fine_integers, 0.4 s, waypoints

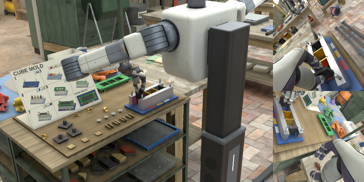R 396 -378 202, 0 0 -100, 74 67 0, 36, tips 15 21 124, 24 72 125, 6 73 125, -10 40 66, -21 39 60. L 409 -4 115, 0 -6 -100, -8 100 -6, 6, tips 15 -35 124, 24 -55 126, 7 -56 125, -10 -43 56, -22 -42 51. Base. Camera -837 1092 861, 69 -59 -41, -67 -75 -4
39624,-37809,20160,-12763,-28665,-22,3602,1544,2150,12425,2376,7222,12514,606,7281,12501,-979,4009,6582,-2103,3860,5967,40938,-351,11522,1206,-31334,956,568,1491,-3468,12419,2360,-5482,12621,672,-5590,12533,-993,-4288,5601,-2167,-4166,5119,0,0,0

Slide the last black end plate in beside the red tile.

39623,-37800,20166,-12764,-28666,-23,3583,1535,2165,12425,2377,7204,12511,604,7287,12497,-984,3998,6574,-2072,3866,5979,40891,-307,10547,1209,-31340,954,0,1593,-4427,12091,2237,-4905,12412,611,-5198,12380,-1005,-4317,5582,-2115,-4122,5151,-1,18,-2
